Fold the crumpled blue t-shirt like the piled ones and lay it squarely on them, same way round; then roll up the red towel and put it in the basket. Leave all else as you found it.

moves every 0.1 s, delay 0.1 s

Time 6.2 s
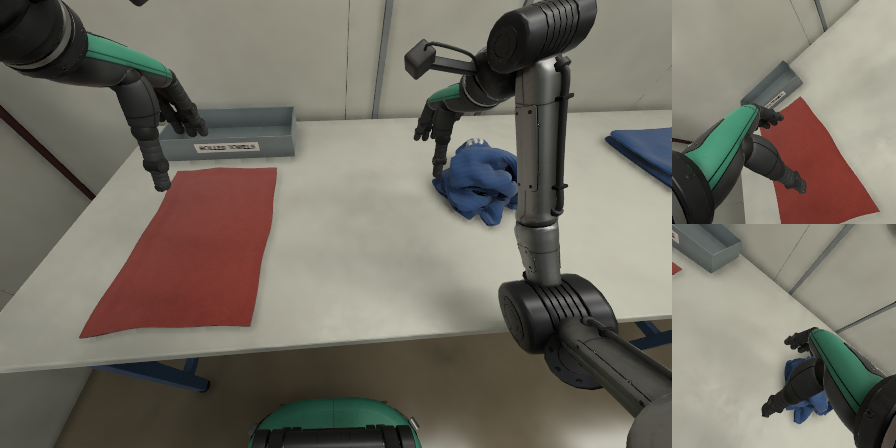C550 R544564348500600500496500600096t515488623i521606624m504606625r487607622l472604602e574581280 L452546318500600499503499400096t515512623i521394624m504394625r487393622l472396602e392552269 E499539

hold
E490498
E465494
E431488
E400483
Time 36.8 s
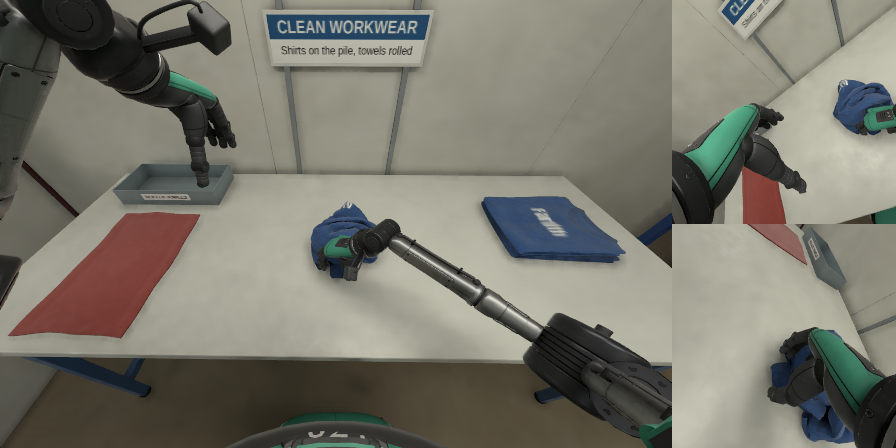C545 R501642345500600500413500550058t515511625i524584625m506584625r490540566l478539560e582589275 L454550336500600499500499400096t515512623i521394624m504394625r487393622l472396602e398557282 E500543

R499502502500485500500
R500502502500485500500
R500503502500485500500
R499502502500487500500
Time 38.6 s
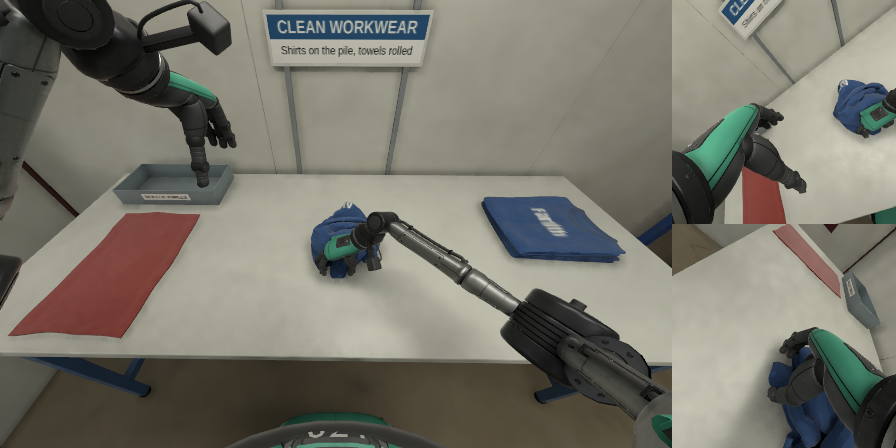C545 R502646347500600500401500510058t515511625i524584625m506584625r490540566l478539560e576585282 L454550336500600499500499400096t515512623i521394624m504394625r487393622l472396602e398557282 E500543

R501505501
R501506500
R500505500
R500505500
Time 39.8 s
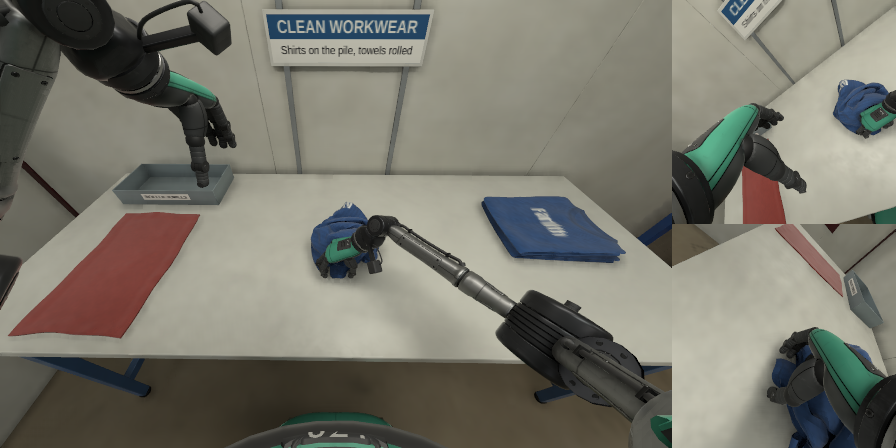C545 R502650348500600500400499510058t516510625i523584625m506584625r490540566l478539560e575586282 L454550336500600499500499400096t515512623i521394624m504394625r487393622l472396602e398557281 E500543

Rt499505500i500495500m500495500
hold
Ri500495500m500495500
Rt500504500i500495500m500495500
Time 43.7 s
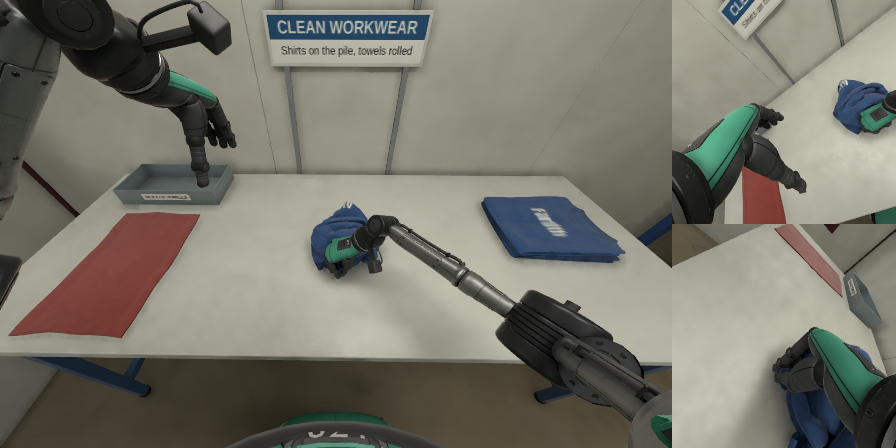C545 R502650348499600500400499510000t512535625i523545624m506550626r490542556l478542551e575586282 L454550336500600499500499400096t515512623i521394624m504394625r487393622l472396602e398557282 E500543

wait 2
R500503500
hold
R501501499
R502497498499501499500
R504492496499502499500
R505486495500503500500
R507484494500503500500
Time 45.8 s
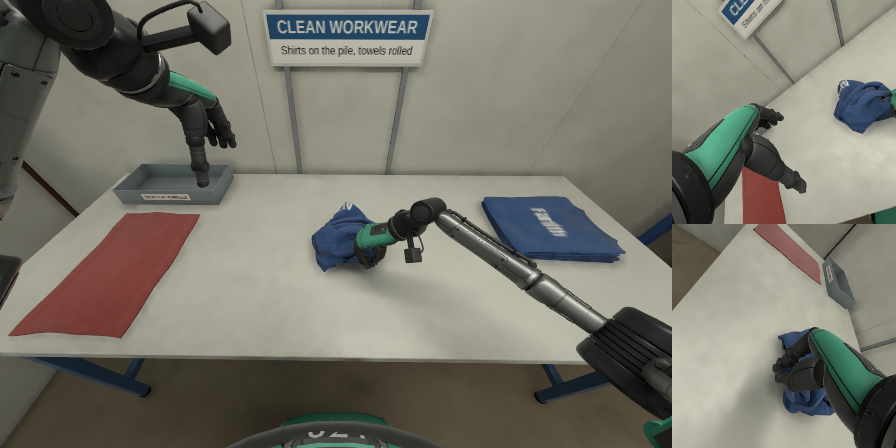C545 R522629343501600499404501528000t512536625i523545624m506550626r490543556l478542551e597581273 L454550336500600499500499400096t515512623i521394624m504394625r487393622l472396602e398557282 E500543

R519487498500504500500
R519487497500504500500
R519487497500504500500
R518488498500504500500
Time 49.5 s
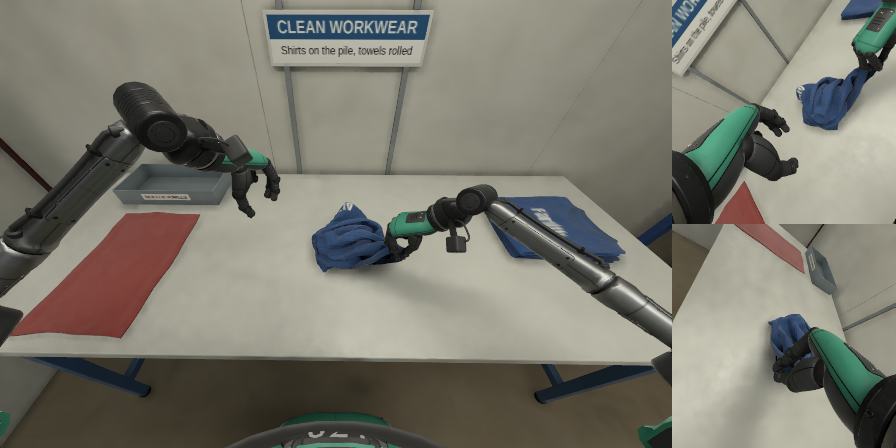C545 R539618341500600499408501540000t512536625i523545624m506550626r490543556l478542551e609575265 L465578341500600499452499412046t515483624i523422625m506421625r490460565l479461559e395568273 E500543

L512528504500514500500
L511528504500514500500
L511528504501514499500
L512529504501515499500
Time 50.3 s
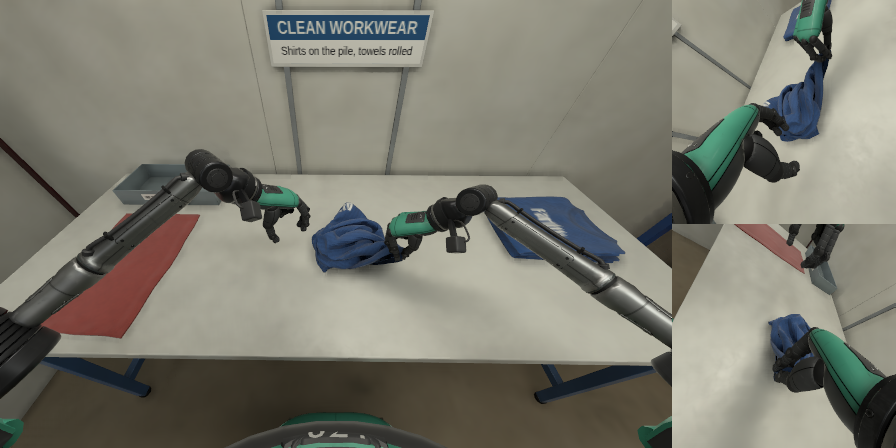C545 R539618341500600499408501540000t512536625i523545624m506550626r490543556l478542551e609575265 L475603345500600500420499441052t515487624i524420625m506420625r490460566l479461560e400576272 E500543

L511528504500514500500
L511529504500514499500
L511530504501515499500
L511531504501515500500
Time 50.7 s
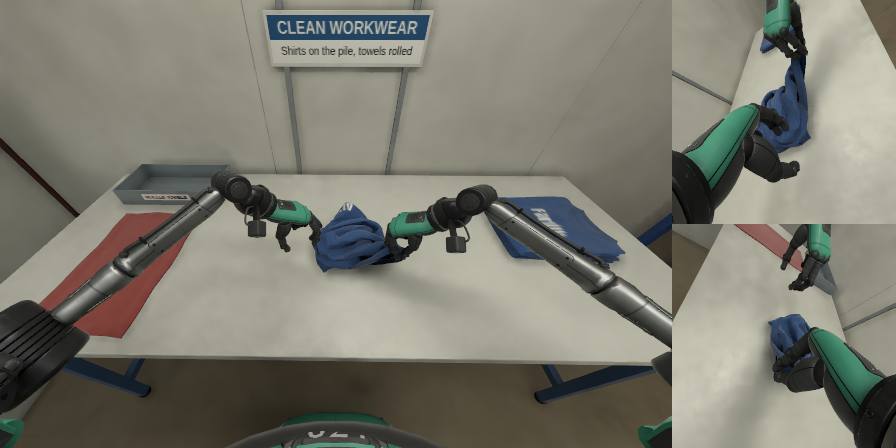C545 R539618341500600499408501540000t512536625i523545624m506550626r490543556l478542551e609575265 L480616346500600499408500460052t515487624i524420625m506420625r490460566l479461560e406579274 E500543

L510531504500514500500
L510529503500513500500
L509526503501512500500
L507521503501510500500
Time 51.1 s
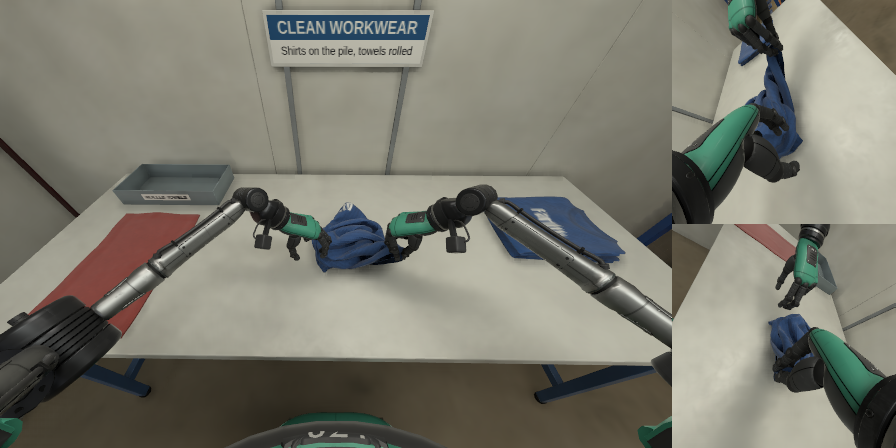C545 R539618341500600499408501540000t512535625i523545624m506550626r490543556l478542551e609575265 L485629348500600500402500480052t515487624i524420625m506420625r490460566l479461560e413582277 E500543

L505515502500507500500
L503509501500504500500
L501504500
hold
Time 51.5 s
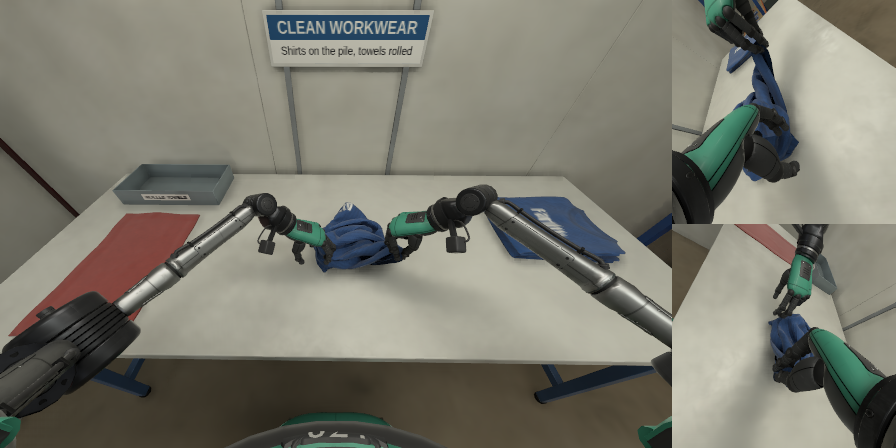C545 R539618341500600499408501540000t512536625i523545624m506550626r490543556l478542551e609575265 L486635349500600500401500489052t515487624i524420625m506420625r490460566l479461560e418583279 E500543

hold
hold
R502496501501501501500
R504492503
R505488504501502502500
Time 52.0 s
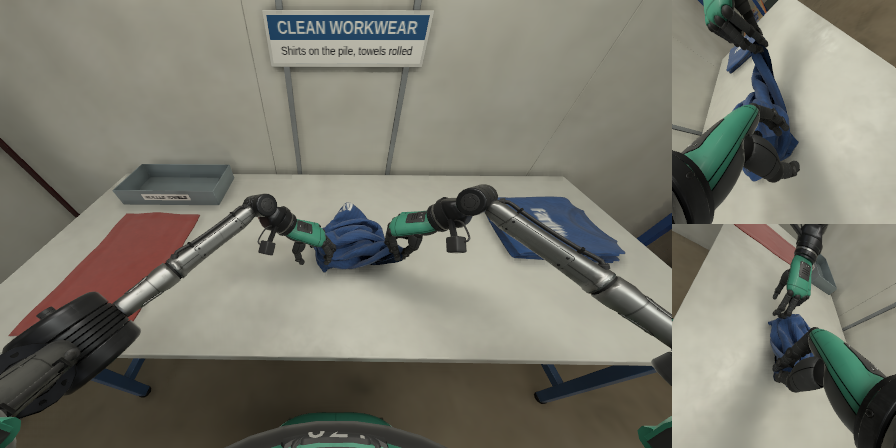C545 R539618341500600500409500541000t512536625i523545624m506550626r490543556l478542551e610574265 L487635349500600500401500489052t515487624i524420625m506420625r490460566l479461560e418583279 E500543

R506484506502503503500
R508481507503503504500
R509480508502503504500
R509479508502503504500
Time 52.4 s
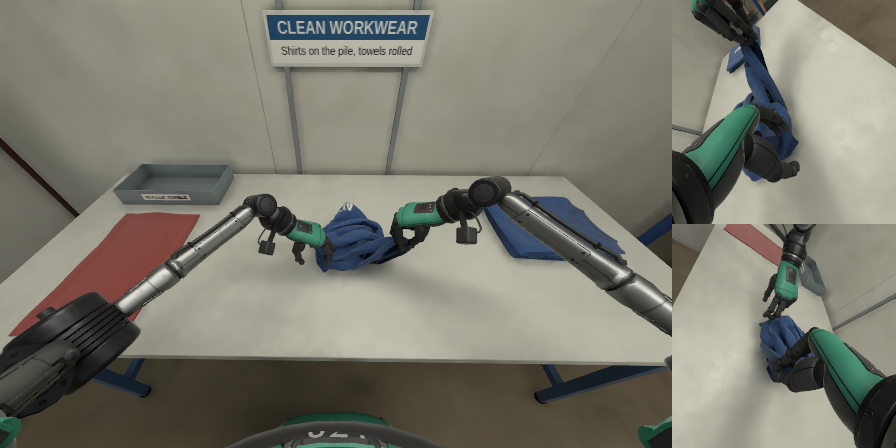C545 R542611344496600503410495544000t512536625i523545624m507550626r490543556l478542551e611573264 L487635349500600500401500489052t515487624i524420625m506420625r490460566l479461560e418583279 E500543

R509479508503503504500
R510478508503503504500
R510478508502503505500
R509479508502503505500e506492499
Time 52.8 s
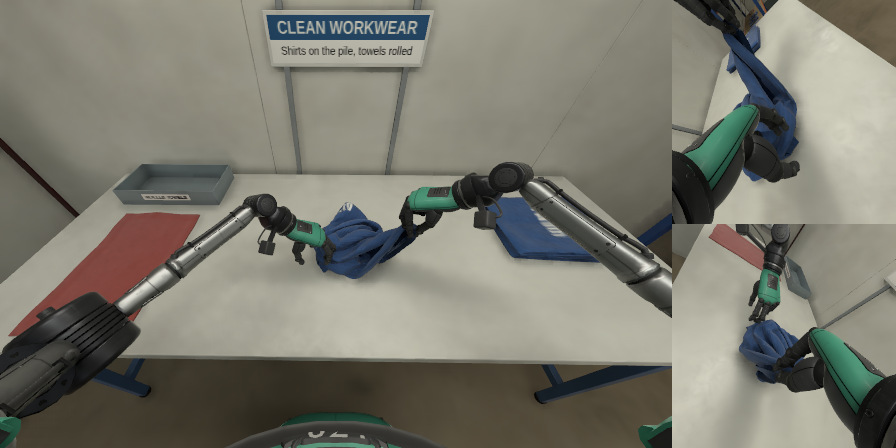C545 R546602348490599507413488548000t512536625i523545624m507550626r490543556l478542551e613570264 L486635349500600500401500489052t515487624i524420625m506420625r490460566l479461560e418583279 E500543

R509479508503503504500
R509479508503503504500
R509479508502503504500
R508481507502503504500
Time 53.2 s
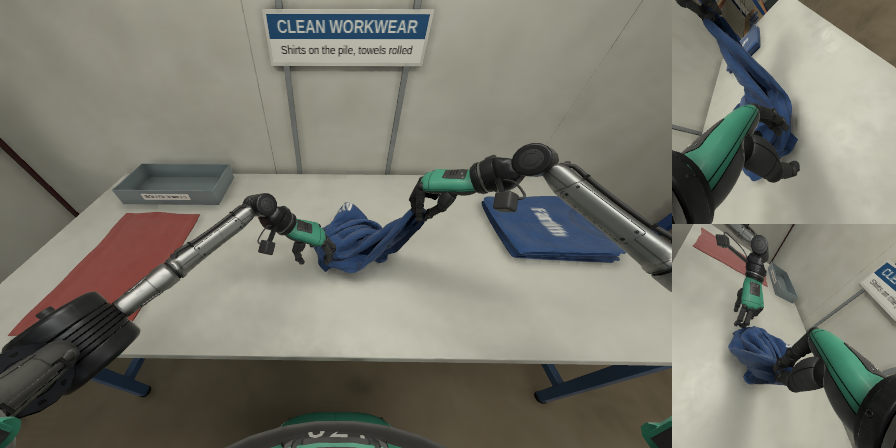C545 R549593351484598511416481551000t512536625i523545624m507550626r490543556l478542551e616567263 L487634349500600500401500489052t515487624i524420625m506420625r490460566l479461560e418583279 E500543

R507484506502503503500
R505488505502502502500
R504491504501501502500
R502495502
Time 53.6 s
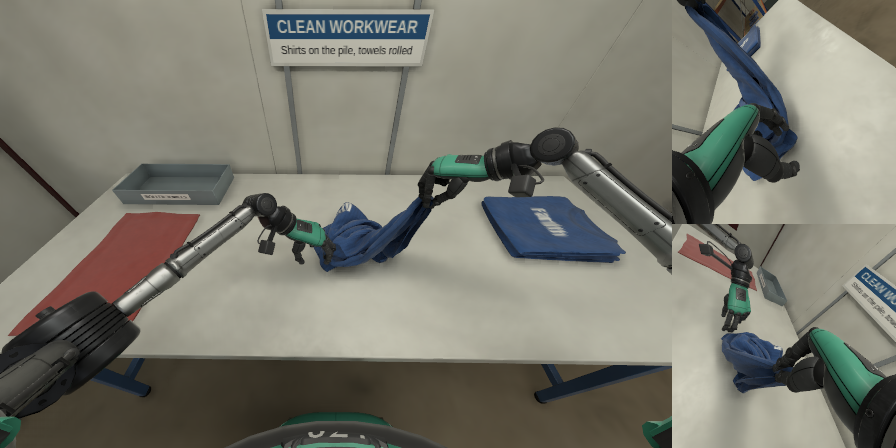C545 R552586354480597514419475553000t512536625i523545624m507550626r490543556l478542551e616566263 L486634349500600500401500489052t515487624i524420625m506420625r490460566l479461560e418583279 E500543

hold
hold
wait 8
R500495500501501501500
R500490501502502502500
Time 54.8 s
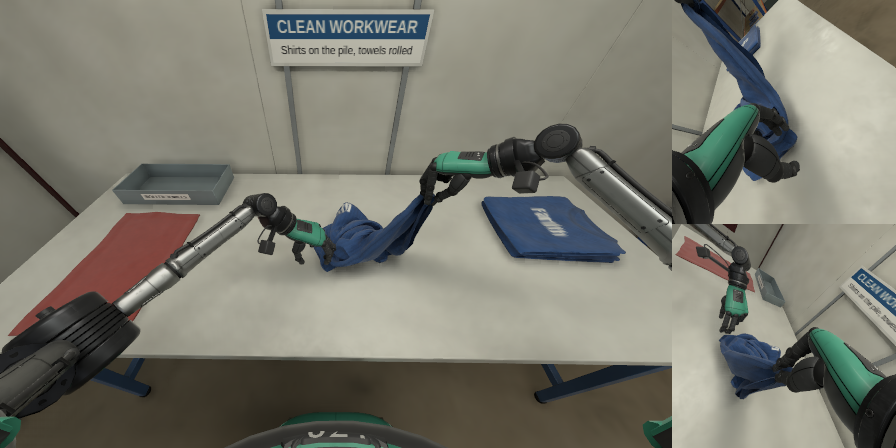C545 R553585355479597514420474554000t512536625i523545624m507550626r490543556l478542551e616566263 L487634349500600500401500489052t515487624i524420625m506420625r490460566l479461560e418583279 E500543

R501484501503502503500
R501480502503502504500
R501477502504502505500
R501474503505502506500
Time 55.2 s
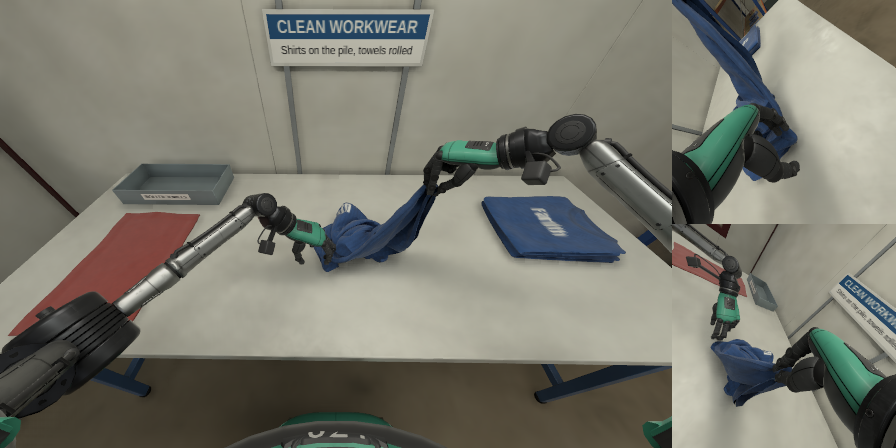C545 R553578356474595519423468555000t512536625i523545624m507550627r490543556l478542551e617565263 L486634349500600500401500489052t515487624i524420625m506420625r490460566l479461560e418583279 E500543

R501474503505503506500
R501474503504503505500
R500474503504503505500
R500473503505503506500
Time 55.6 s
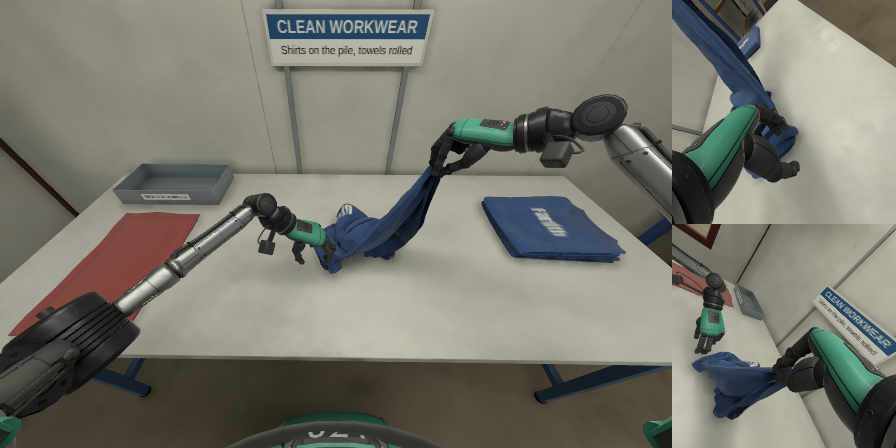C545 R553566358468591526428458555000t512536625i523545624m507551627r490543556l478542551e618563262 L486634349500600500401500489052t515487624i524420625m506420625r490460566l479461560e418583279 E500543

R501473503505503506500
R501474503504503506500m496475484
R501474503504503506500
R501474503505503505500
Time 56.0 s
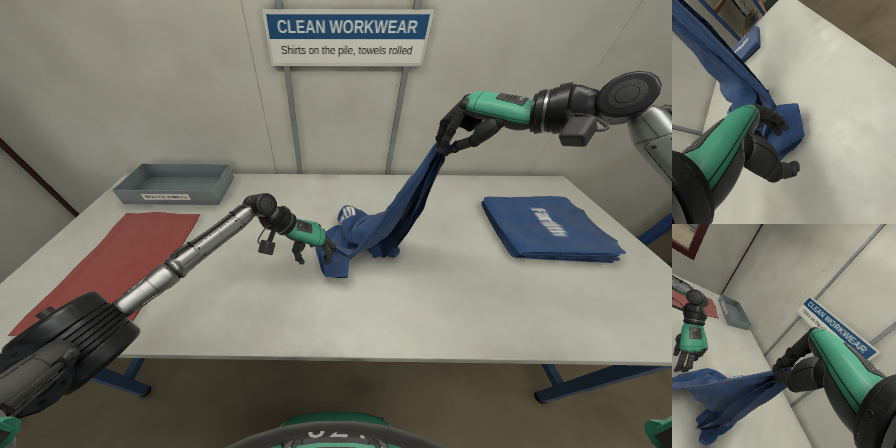C545 R553555359461586534434449555000t512536625i523544624m507551627r490543556l478542551e618563262 L486634349500600500401500489052t515487624i524420625m506420625r490460566l479461560e418583279 E500543

R501474503505502505500
R501474503505502506500e501495502
R501477503504503505500e501495501
R500480502503503504500
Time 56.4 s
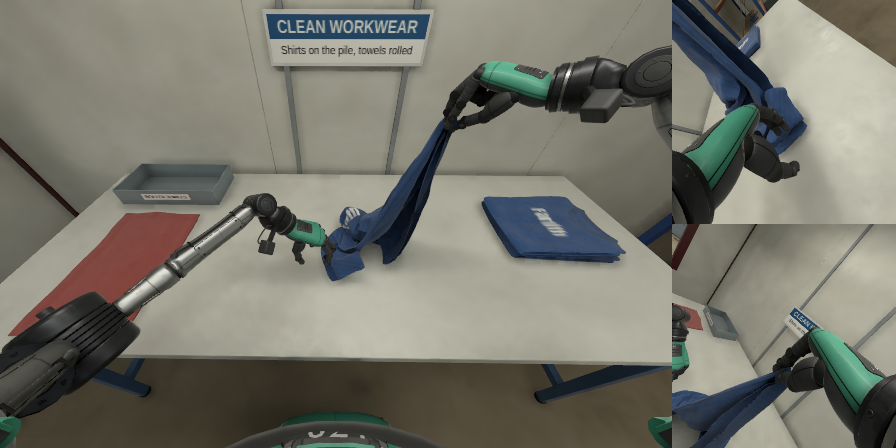C545 R553544361456580541441440554000t512536625i523544624m507551627r490543556l478542551e618561263 L486634349500600500401500489052t515487624i524420625m506420625r490460566l479461560e418583279 E500543

R500484501503502504500
R500489501
R500494500501500501500
hold
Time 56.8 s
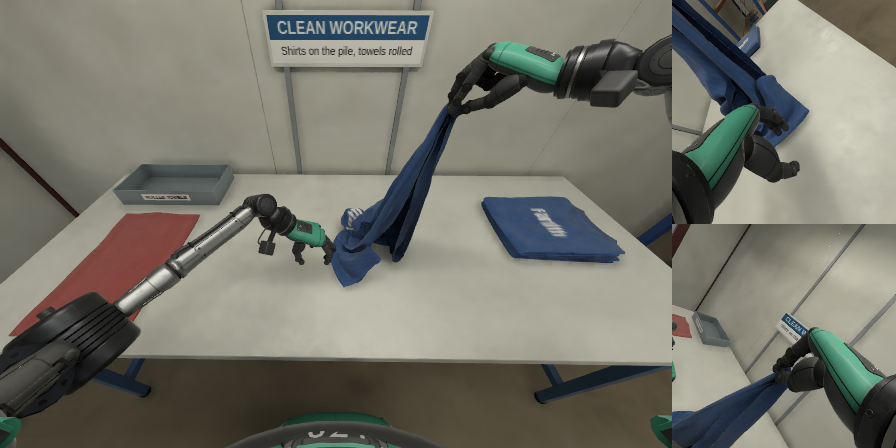C545 R553538362454577544445436553000t512536625i523544624m507551627r490543556l478542551e618561264 L487635349500600500401500489052t515487624i524420625m506420625r490460566l479461560e418583279 E500543

hold
hold
hold
hold
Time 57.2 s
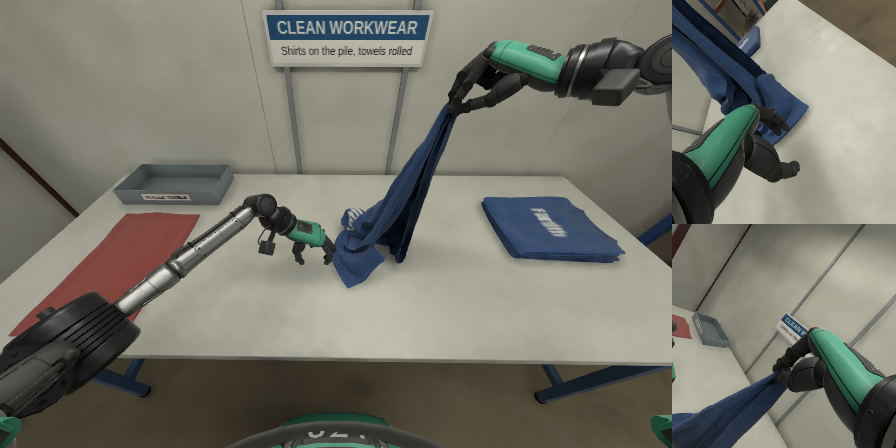C545 R553538362454577544445436553000t512536625i523544624m507551627r490543556l478542551e618561264 L487635349500600500401500489052t515487624i524420625m506420625r490460566l479461560e418583279 E500543

hold
hold
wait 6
L502498496502501501500t500501500i500499500m500499500
L505496491505501501500t500507500i500493500m500493500
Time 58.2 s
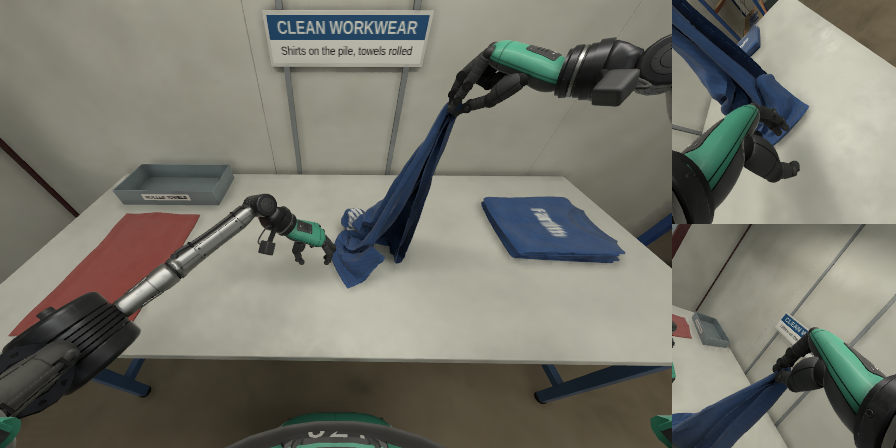C545 R553538362454577544445436553000t512536625i523544624m507551627r490543556l478542551e618561264 L486635349500600500401500489052t515487624i524420625m506420625r490460566l479461560e418583279 E500543

L508493486508502501500t500510500i500490500m500490500
L511491482510502500500
L513490479511502500500
L514490476512503501500t500502500
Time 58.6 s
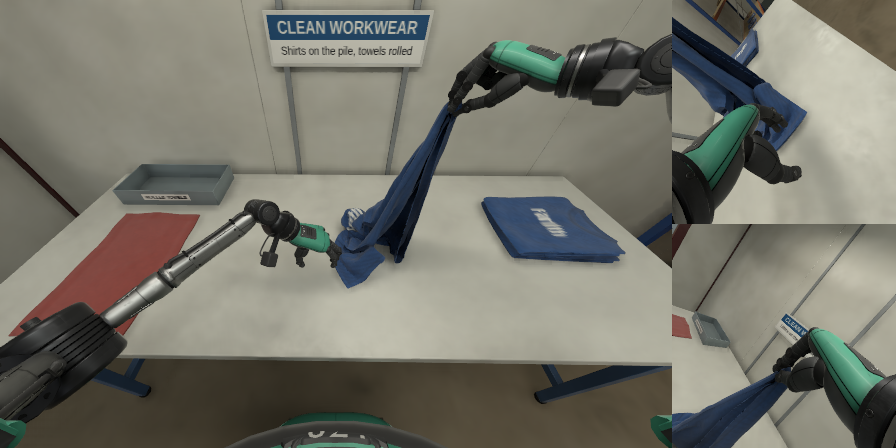C545 R553538362454577544445436553000t512536625i523544624m507551627r490543556l478542551e618561264 L490632344499599511400500491069t515495624i524411625m506411625r490460566l479461560e414584275 E500543

L515489476513503501500
L516489476513503501500
L518490478513503501500
L520491480513503501500
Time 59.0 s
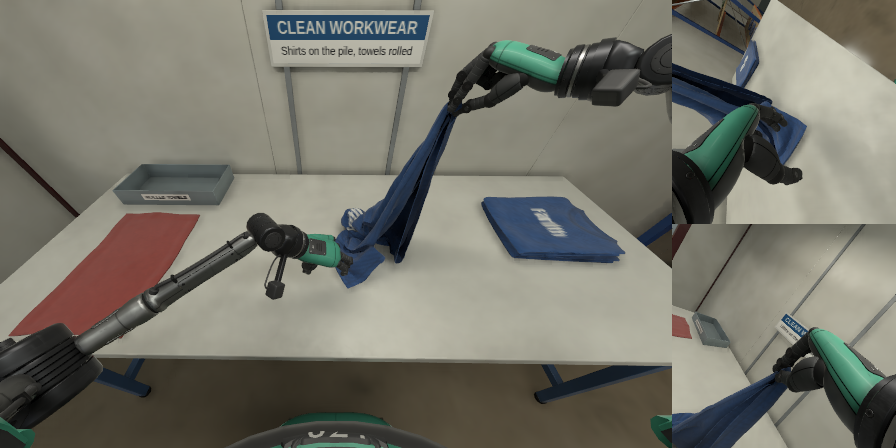C545 R553538362454577544445436553000t512536625i523544624m507551627r490543556l478542551e618561264 L496627335499596530400500495072t515497624i524410625m506410625r490460566l479461560e409586269 E500543

L524491483513502500500
L529493485512502500500
L533494490512502500500
L537495492512501500500
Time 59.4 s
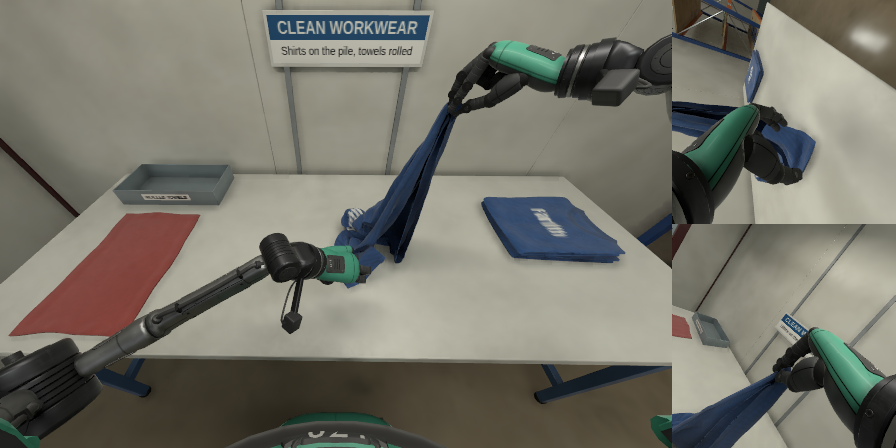C545 R553538362454577544445436553000t512536625i523544624m507551627r490543556l478542551e618561264 L506624328499588547400500498072t515497624i524410625m506410625r490460566l479461560e411590266 E500543

L538495493512501500500
L538496494512501500500
L538497495512501500500
L537498497512501500500
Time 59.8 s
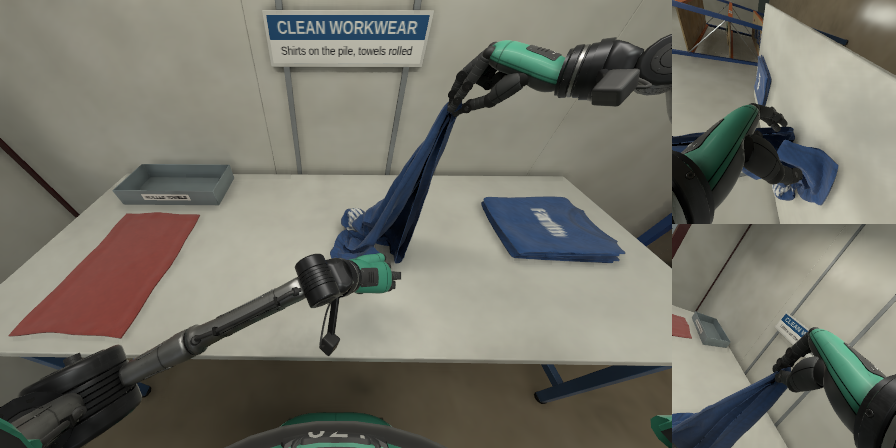C545 R553538362454577544445436553000t512536625i523544624m507551627r490543556l478542551e618561264 L522621326500578562400500500072t515497624i524410625m506410625r490460566l479461560e423596266 E500543

L533500503511501500500
L530503510509501500500
L525507517507501500500
L521510522506501499500
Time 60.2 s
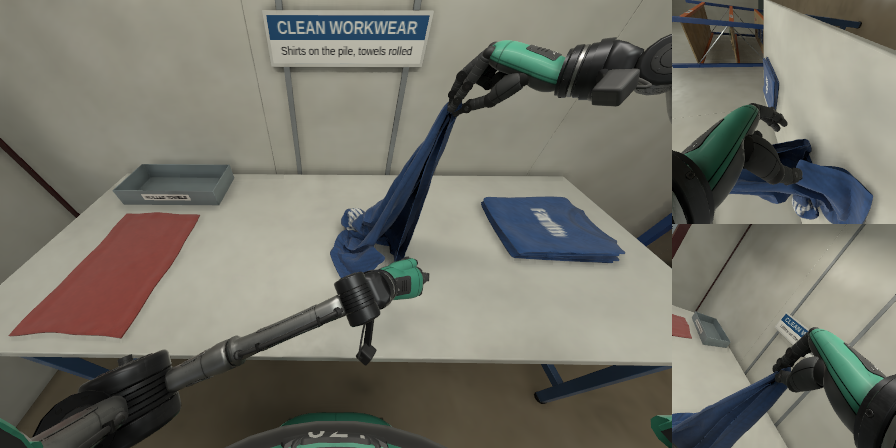C545 R553538362454577544445436553000t512536625i523544624m507551627r490543556l478542551e618561264 L537621328500568573400499501072t515497624i524410625m506410625r490460566l479461560e435599266 E500543

L517511525504501499500
L513511524503500500500
L509508519502500500500
L506506513
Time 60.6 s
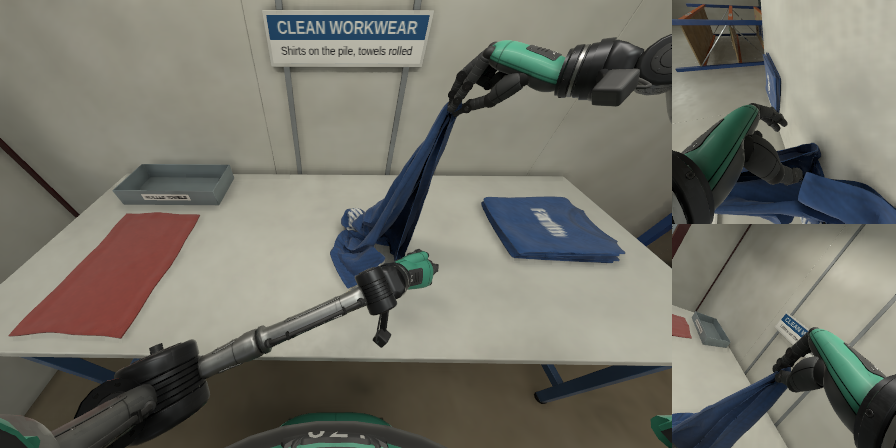C545 R553538362454577544445436553000t512536625i523544624m507551627r490543556l478542551e618561264 L545625338501563578400499501072t515497624i524410625m506410625r490460566l479461560e444598270 E500543

L502503507501500500500
hold
hold
hold
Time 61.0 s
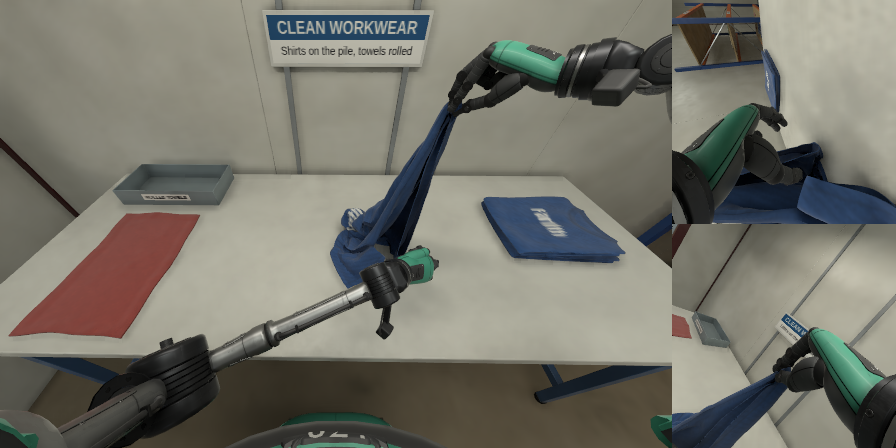C545 R553538362454577544445436553000t512536625i523544624m507551627r490543556l478542551e618561264 L547627341501562579400499501072t515497624i524410625m506410625r490460566l479461560e446597271 E500543

L500502503
L500505506500500499500
L500508509
L500510511
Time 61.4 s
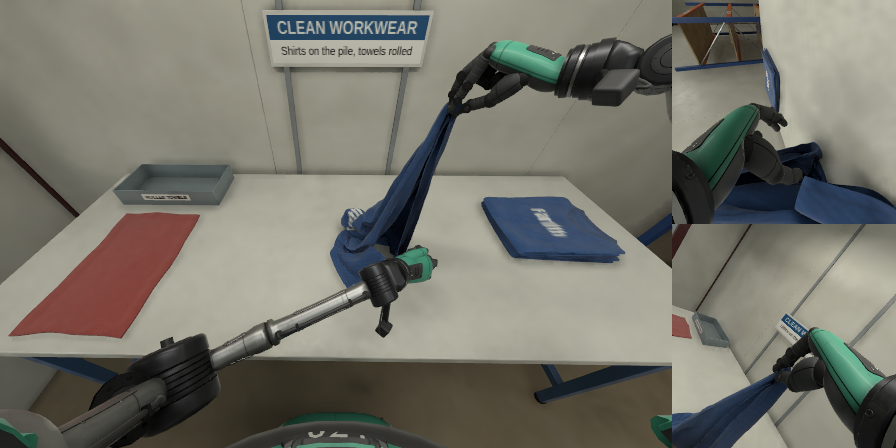C545 R553538362454577544445436553000t512536625i523544624m507551627r490543556l478542551e618561264 L547628343501562579400500501072t515497624i524410625m506410625r490460566l479461560e446597271 E500543

L499512514
L499513515
L499513516
L500513516
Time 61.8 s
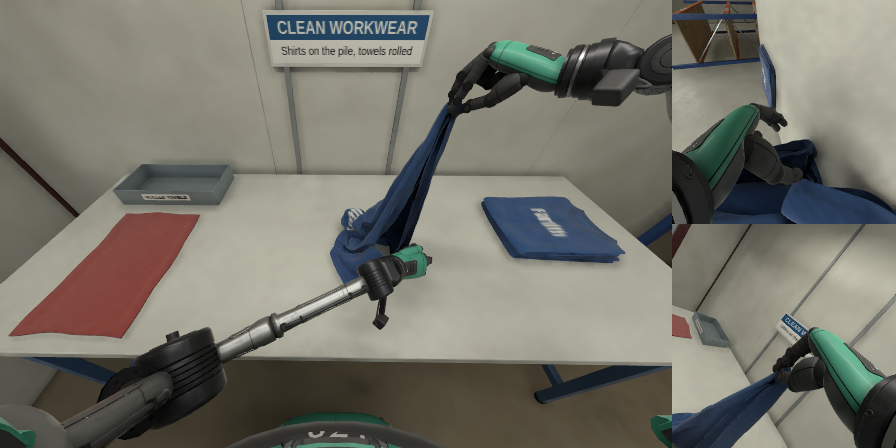C545 R553538362454577544445436553000t512536625i523544624m507551627r490543556l478542551e618561264 L547634349501562579400500501072t515497624i524410625m506410625r490460566l479461560e448596273 E500543

L500513515
L500512515
L500511515
L499510513
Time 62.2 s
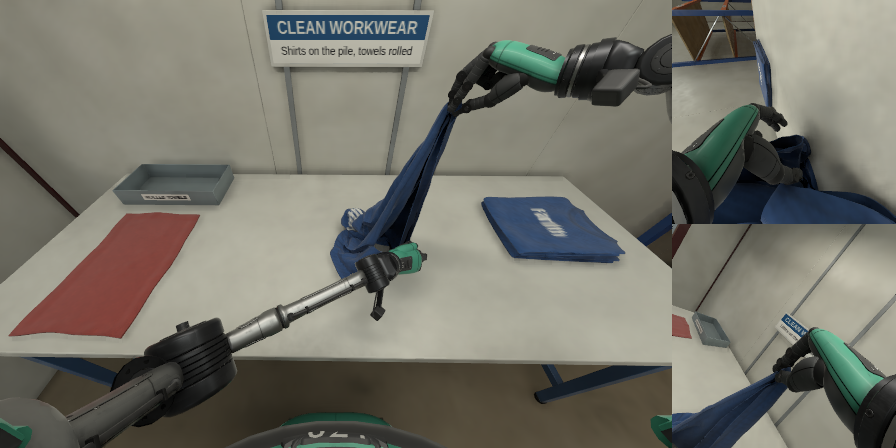C545 R553538362454577544445436553000t512536625i523544624m507551627r490543556l478542551e618561264 L547639356501562579400500501072t515497624i524410625m506410625r490460566l479461560e452594275 E500543

L500506510
L500504506
L500502503
hold
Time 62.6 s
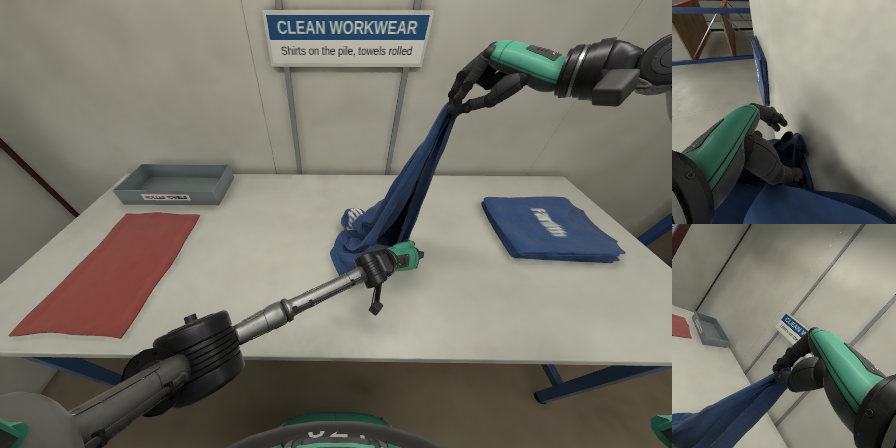C545 R553538362454577544445436553000t512536625i523544624m507551627r490543556l478542551e618561264 L547642360501562579400500501072t515497624i524410625m506410625r490460566l479461560e455592277 E500543

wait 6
Lt500496500i500504500m500504500
Lt500495500i500505500m500505500
Lt500495500i500505500m500505500
Lt500495500i500505500m500505500
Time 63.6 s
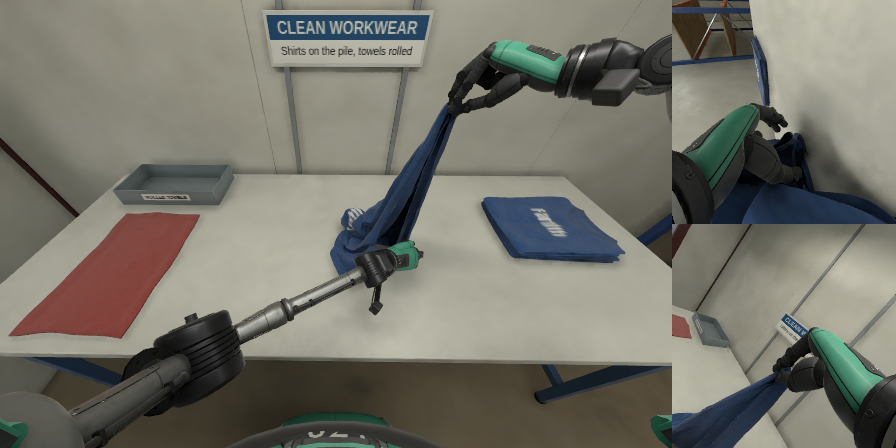C545 R553538362454577544445436553000t512536625i523544624m507551627r490543556l478542551e618561264 L547642360501562579400500501066t515494624i524413625m506413625r490460566l479461560e455592278 E500543

Lt500496500i500505500m500505500
Lt500496500i500505500m500505500
Lt500496500i500505500m501505500
Lt500496500i500505500m501505500
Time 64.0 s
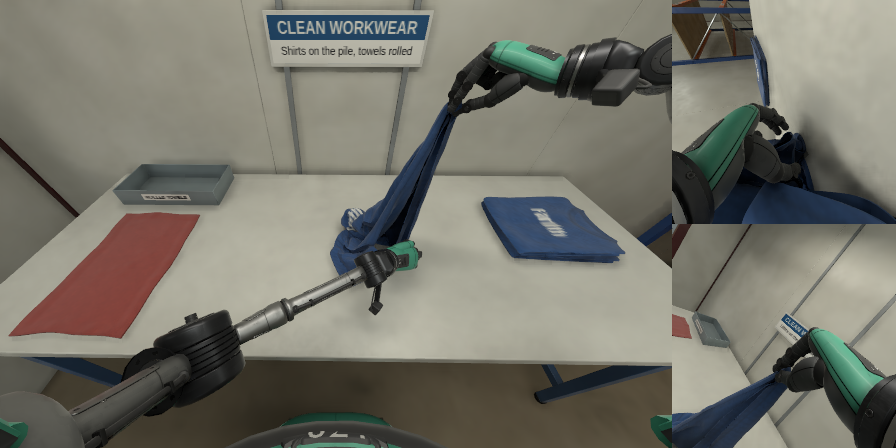C545 R553538362454577544445436553000t512536625i523544624m507551627r490543556l478542551e618561264 L547642360501562579400500501055t515489624i524419625m506419625r490460566l479461560e455592278 E500543

Lt500496500i500505500m500505500
Lt500496500i500505500m500505500
Lt500496500i500505500m500505500
Lt500496500i500505500m500505500
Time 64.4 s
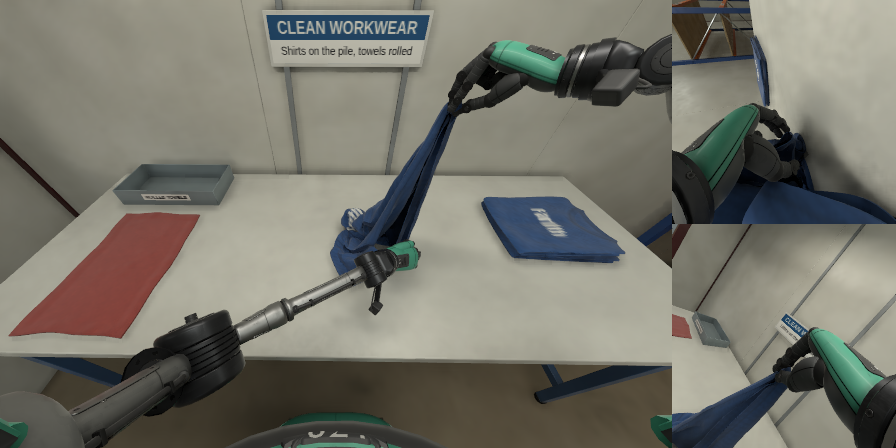C545 R553538362454577544445436553000t512536625i523544624m507551627r490543556l478542551e618561264 L547642360501562579400500501044t515485624i524425625m506425625r490460566l479461560e455592278 E500543

Lt500496500i500505500m500505500
Lt500495500i500505500m500505500
Lt500495500i500505500m500505500
Lt500495500i500505500m500505500
